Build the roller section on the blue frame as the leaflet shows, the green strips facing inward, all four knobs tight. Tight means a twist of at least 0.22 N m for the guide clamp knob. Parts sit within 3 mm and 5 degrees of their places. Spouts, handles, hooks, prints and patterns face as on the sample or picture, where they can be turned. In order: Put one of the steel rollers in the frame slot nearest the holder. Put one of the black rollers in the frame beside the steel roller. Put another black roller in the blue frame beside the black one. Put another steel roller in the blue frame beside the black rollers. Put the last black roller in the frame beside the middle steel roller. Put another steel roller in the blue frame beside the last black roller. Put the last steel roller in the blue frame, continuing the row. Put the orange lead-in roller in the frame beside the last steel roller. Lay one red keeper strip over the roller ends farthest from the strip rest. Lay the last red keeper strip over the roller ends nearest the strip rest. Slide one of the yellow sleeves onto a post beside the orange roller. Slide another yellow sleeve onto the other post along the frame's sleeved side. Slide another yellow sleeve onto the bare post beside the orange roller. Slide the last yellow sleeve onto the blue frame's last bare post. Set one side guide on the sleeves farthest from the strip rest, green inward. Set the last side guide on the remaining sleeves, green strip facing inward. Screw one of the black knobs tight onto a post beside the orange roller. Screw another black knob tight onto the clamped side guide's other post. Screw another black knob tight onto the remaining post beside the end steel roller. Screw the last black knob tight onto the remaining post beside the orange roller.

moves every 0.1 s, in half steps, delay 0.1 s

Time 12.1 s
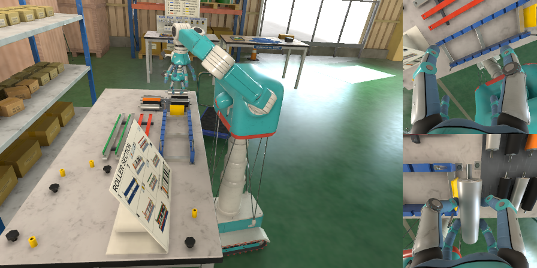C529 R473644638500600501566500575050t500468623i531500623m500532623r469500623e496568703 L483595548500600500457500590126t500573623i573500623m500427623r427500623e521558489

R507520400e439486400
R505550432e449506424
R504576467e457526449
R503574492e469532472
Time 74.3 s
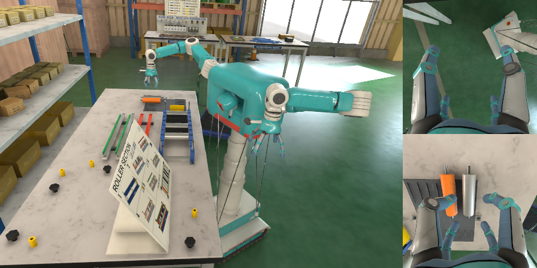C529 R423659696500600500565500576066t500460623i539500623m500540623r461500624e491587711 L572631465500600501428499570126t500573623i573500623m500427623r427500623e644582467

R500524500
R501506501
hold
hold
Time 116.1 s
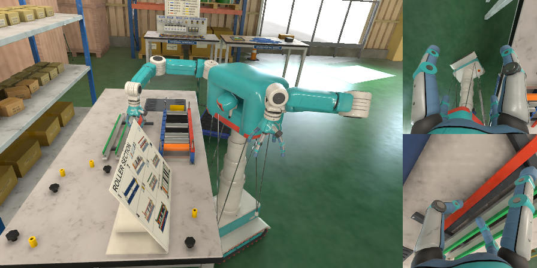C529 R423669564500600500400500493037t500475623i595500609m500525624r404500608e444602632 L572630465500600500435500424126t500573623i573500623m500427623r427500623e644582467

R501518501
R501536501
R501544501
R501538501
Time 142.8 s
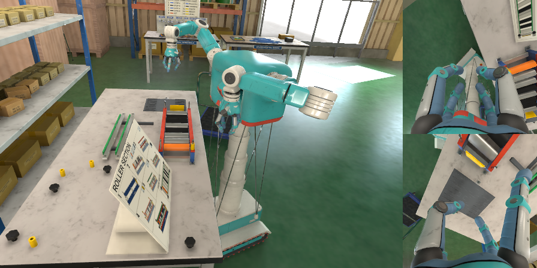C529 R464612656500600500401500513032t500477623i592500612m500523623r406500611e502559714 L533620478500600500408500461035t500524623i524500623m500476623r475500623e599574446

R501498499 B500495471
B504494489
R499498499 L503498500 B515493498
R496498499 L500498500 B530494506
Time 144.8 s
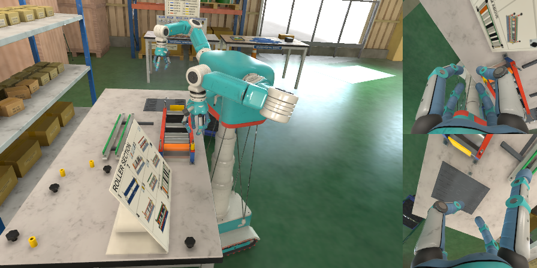C529 R447612655500600500402500520032t500477623i592500612m500523623r406500611e492559712 L504620473500600500405500467035t500524623i524500623m500476623r475500623e566574437

B499500484
B499500473
B499499463
R503498503 L500498503 B498498457
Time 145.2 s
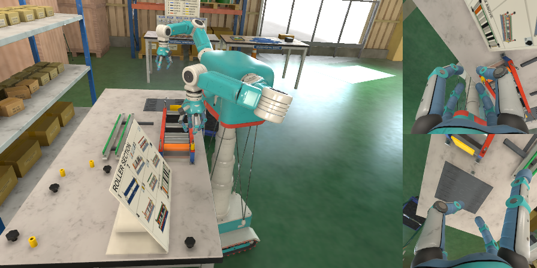C529 R451612659500600500403500524032t500477623i592500612m500523623r406500611e497559713 L500620475500600500404500472035t500524623i524500623m500476623r475500623e561574436

B498498449
B498497441
R501498501 B498496436
B497494431
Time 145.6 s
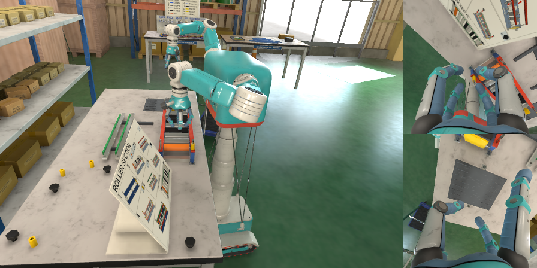C529 R465612672500600500408500538032t500477623i592500612m500523623r406500611e517559718 L485620483500600500401500486035t500524623i524500623m500476623r475500623e541574435

L499498501 B496493425
B496491421
B496489416
R501498501 B496487414
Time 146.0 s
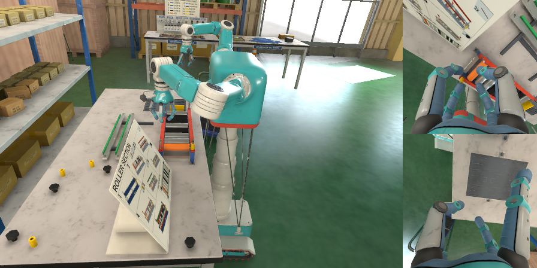C529 R483612685500600500416500554032t500477623i592500612m500523623r406500611e546558721 L469620495500600500400500504035t500524623i524500623m500476623r475500623e512575438

B496486412
B497484411
B497482412
R499498501 L499498501 B498480414
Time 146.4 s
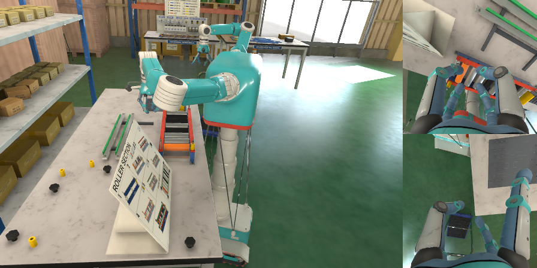C529 R515612697500600501433499574032t500477623i592500612m500523623r406500611e581558716 L450620518500600500405500531035t500524623i524500623m500476623r475500623e481575449

B499479413
B501477415
B501475423
B502474433
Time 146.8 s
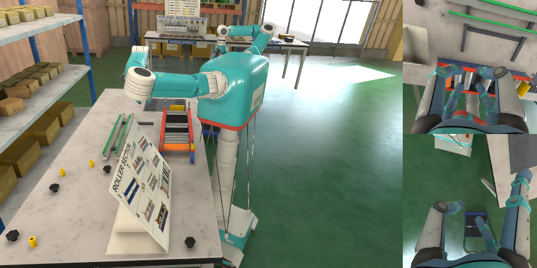C529 R544612701500600501453499588032t500477623i592500612m500523623r406500611e612558703 L439620542500600500415500552035t500524623i524500623m500476623r475500623e453575468

B502473441
B502471449
L500498500 B501470461
R497498500 B501469465
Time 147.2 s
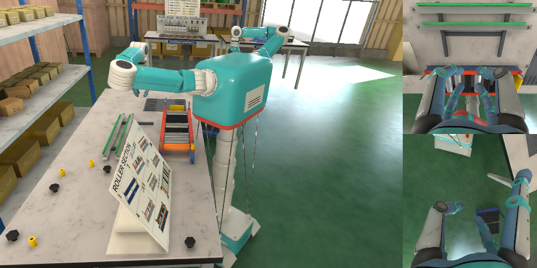C529 R564612700500600500469500595032t500477623i592500612m500523623r406500611e634558689 L433620561500600500425500566035t500524623i524500623m500476623r475500623e433575488

B500468470
B500467479
B500467484
L503496497 B501466491
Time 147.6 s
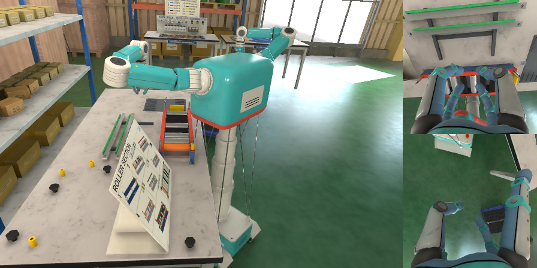C529 R572612698500600500476500597032t500477623i592500612m500523623r406500611e642559682 L432620570500600500430500572035t500524623i524500623m500476623r475500623e425574498

hold
R500498500
L501498496
hold
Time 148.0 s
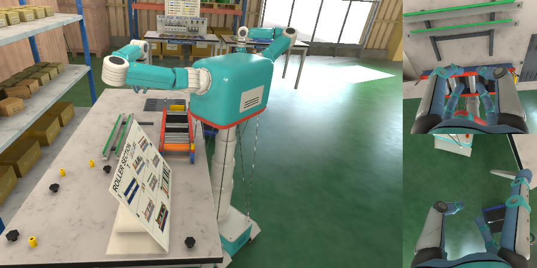C529 R573612698500600500477500597032t500477623i592500612m500523623r406500611e643559680 L431620571500600500431500572035t500524623i524500623m500476623r475500623e423574500

hold
hold
hold
hold
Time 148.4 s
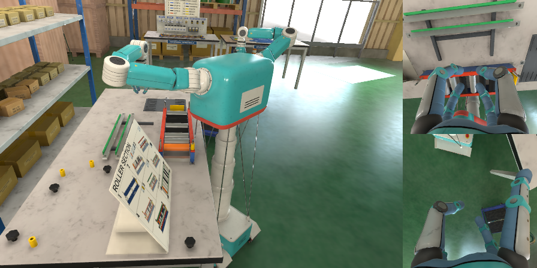C529 R573612698500600500477500597032t500477623i592500612m500523623r406500611e643559681 L431620570500600500431500572035t500524623i524500623m500476623r475500623e424574499

L487508476500504500500t500505500i505500500m500495500r495500500 B500500500
L474520449500506500500
L463532427500508500500
R504496496 L457536415500510500500
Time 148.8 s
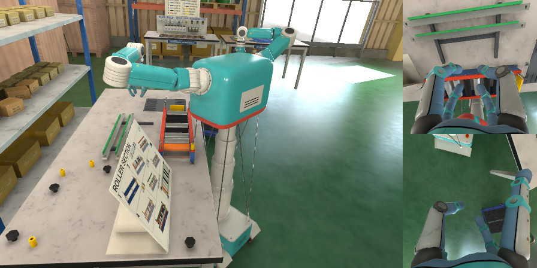C529 R572612699500600500477500597032t500477623i592500612m500523623r406500611e643559681 L427623564500600500433500574043t500529623i528500623m500472623r472500623e427573494

L453538411500512500500
L450540411501512501500
L450542411501512501500
L451540410500512500500
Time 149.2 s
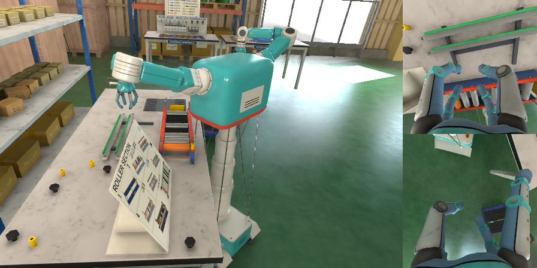C529 R573612698500600500476500597032t500477623i592500612m500523623r406500611e643559681 L417632545500600500439500579045t500529623i529500623m500471623r470500623e441565480

L451540410499512501500
L450540411499512501500
L450540411500514500500
L451540410500514500500
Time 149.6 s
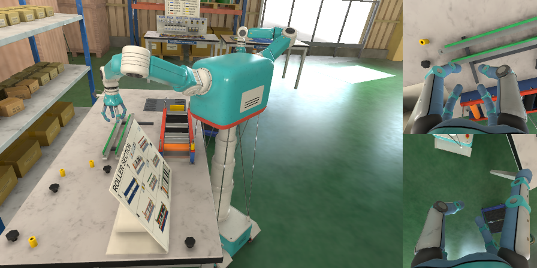C529 R573612698500600500476500597032t500477623i592500612m500523623r406500611e643559681 L407641525500600500446500584045t500529623i529500623m500471623r470500623e449558475

R501498499 L453542408500512500500
L451540410499512501500
L453540411499512501500
R500498500 L454542413500512500500
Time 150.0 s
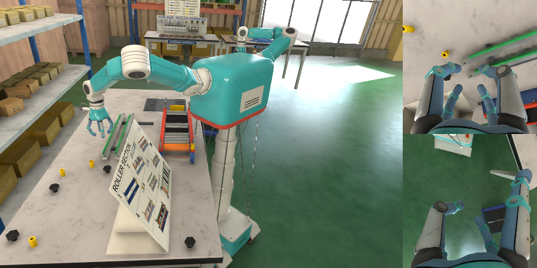C529 R573612698500600500477500597032t500477623i592500612m500523623r406500611e643558680 L396650506500600500454500589045t500529623i529500623m500471623r470500623e449558475

L460552424500512500500
L469560441500510500500
L484560465
R500498500 L497550486499504501500
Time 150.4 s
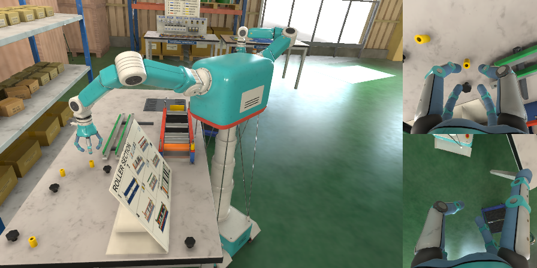C529 R573612698500600500477500597032t500477623i592500612m500523623r406500611e643558680 L388662491501600500461500592045t500529623i529500623m500471623r470500623e444564476

R500498500 L501528499
hold
hold
hold
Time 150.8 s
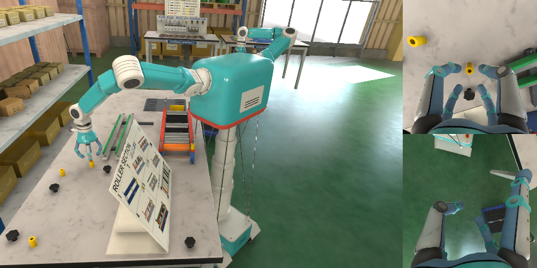C529 R573612698500600500477500597032t500477623i592500612m500523623r406500611e643559681 L388668491500600500462501593045t500529623i529500623m500471623r470500623e442568477

hold
hold
L499496501
hold
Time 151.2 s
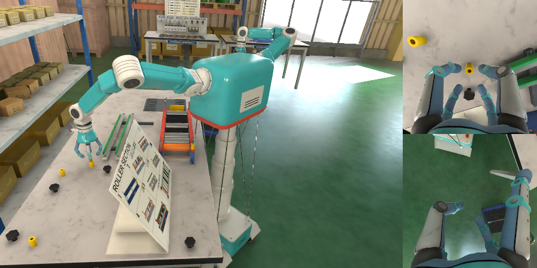C529 R573612698500600500477500597032t500477623i592500612m500523623r406500611e643559681 L388668491500600500462500593045t500529623i529500623m500471623r470500623e442568477

hold
hold
L503514497
L506530494
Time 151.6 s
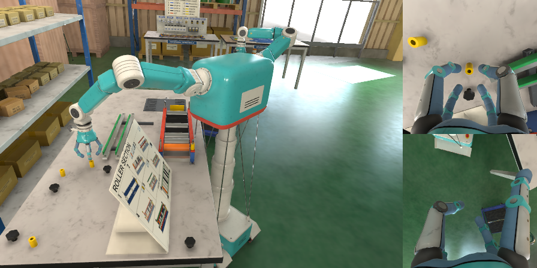C529 R573612698500600500477500597032t500477623i592500612m500523623r406500611e643559681 L388668491500600500462500593045t500529623i529500623m500471623r470500623e442568477

L506538494
L504538496
L503534497
L501526499
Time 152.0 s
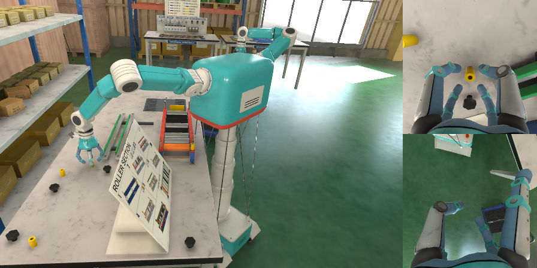C529 R573612698500600500477500597032t500477623i592500612m500523623r406500611e643559681 L389676490500600500462501593045t500529623i529500623m500471623r470500623e440572477

L500514500
hold
hold
Lt500496500i495500500m500504500r505500500
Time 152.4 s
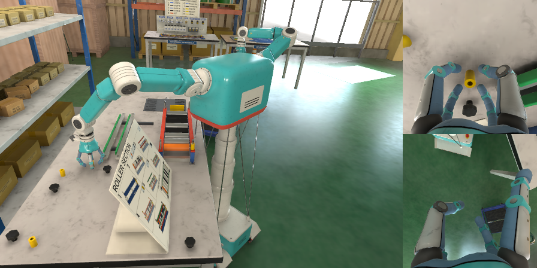C529 R573612698500600500477500597032t500477623i592500612m500523623r406500611e643559681 L389679490500600499462501593045t500529623i529500623m500471623r470500623e438575478

Lt500495500m500505500r506500500
Lt500495500i495500500
Lt500495500i494500500m500505500r506500500
Lt500495500i494500500m500505500r506500500
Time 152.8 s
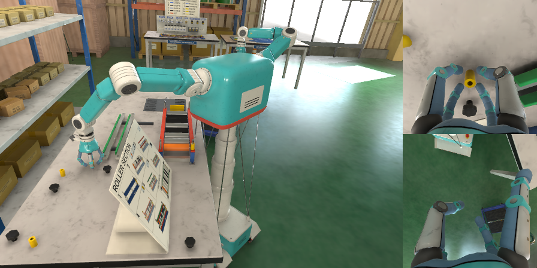C529 R573612698500600500477500597032t500477623i592500612m500523623r406500611e643559681 L389679490500600499462500593037t500525623i525500623m500474623r475500623e438574478

Lt500495500i494500500m500505500r506500500
Lt500495500i494500500m500505500r506500500
Lt500495500i494500500m500505500r506500500
Lt500495500i494500500m500505500r506500500
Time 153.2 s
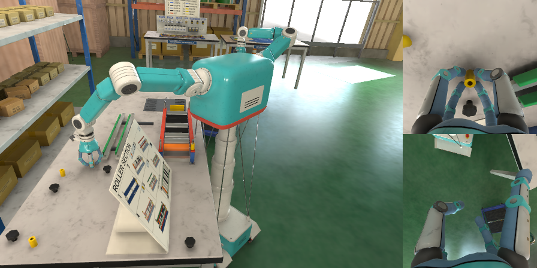C529 R573612698500600500477500597032t500477623i592500612m500523623r406500611e643559681 L389679490500600499462500593025t500518623i518500624m500480623r482500624e438574478

Lt500495500i494500500m500505500r506500500
Lt500495500i494500499m500505500r506500499
Lt500498500i499500499m500505500r502500499
Lt500500499i499500499m500506500
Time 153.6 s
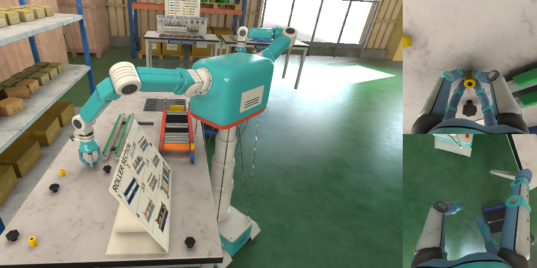C529 R573612698500600500477500597032t500477623i592500612m500523623r406500611e643559681 L389679490500600499462500593015t500514624i514500624m500485624r486500624e438574478

Lt500495497i491500496m500506497r509500496
Lt500490495i485500493m500511493r515500493
Lt500487493i480500489m500516490r520500489
Li481500490
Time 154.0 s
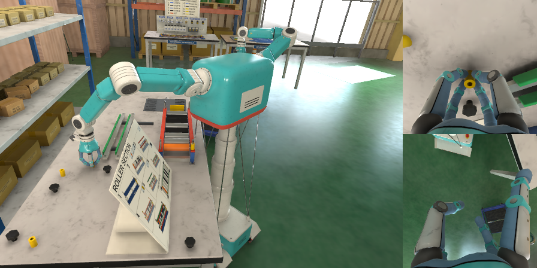C529 R573612698500600500477500597032t500477623i592500612m500523623r406500611e643559681 L389679490500600499462500593013t500513623i513500624m500487623r487500624e438574478

Lt500488494r518500490
hold
hold
L500468500
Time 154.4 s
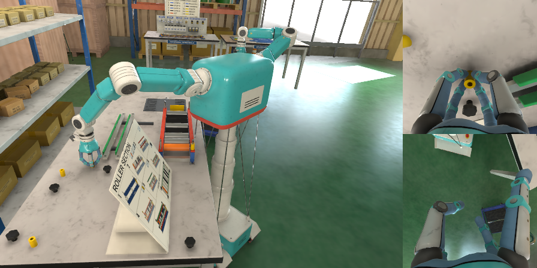C529 R573612698500600500477500597032t500477623i592500612m500523623r406500611e643559681 L389679490500600499462500593012t500513623i513500624m500487623r487500624e438574478

L500436500
L504410507
L513402521501502499500
L523412548501504499500e535460487
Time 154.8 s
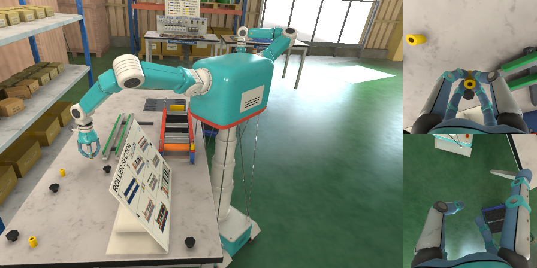C529 R573612698500600501477500597032t500477623i592500612m500523623r406500611e643559681 L389665491500600500463500593012t500513623i513500624m500487623r487500624e442568477

L533432572500506500500e530470490
L540450587500506500500e517484494
L544462592500506500500e506490500
L544464597500506500500
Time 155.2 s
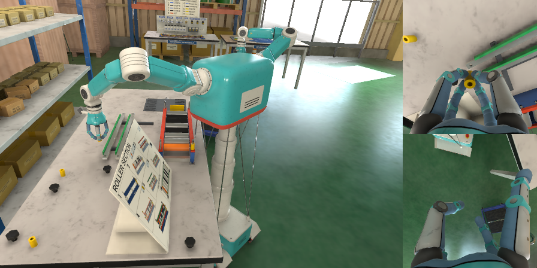C529 R573612698500600500477500597032t500477623i592500612m500523623r406500611e643559681 L397652507500600500467500594012t500513623i513500624m500487623r487500624e448560475

L547466597500508500500
L549468596501508499500
L551470593501508499500
L556472594501508499500
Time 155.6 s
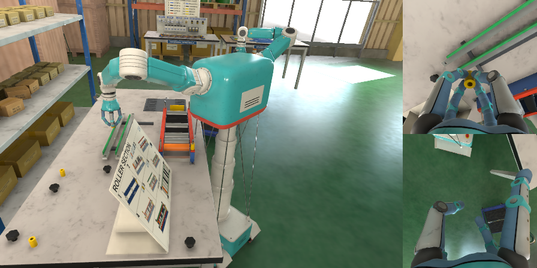C529 R573612698500600500477500597032t500477623i592500612m500523623r406500611e643558681 L407645528500600500472500596012t500513623i513500624m500487623r487500624e447561476

L558476592500506500500
L563480590500506500500
L567482589500508500500i482501490r518501490
L570486586501508499500i482501490r518501490
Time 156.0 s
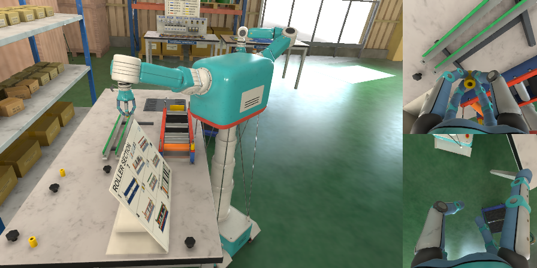C529 R573612698500600500477500597032t500477623i592500612m500523623r406500611e643558681 L420641548500600499477500597012t500513623i513500624m500487623r487500624e439566480

L573488583501506499500i482501490r518501490
L577492582500506500500i482501490r518501490
L578494580500508500500i482502490r518502490e441546588
L580496579501508499500i482502490r518502490e447546602
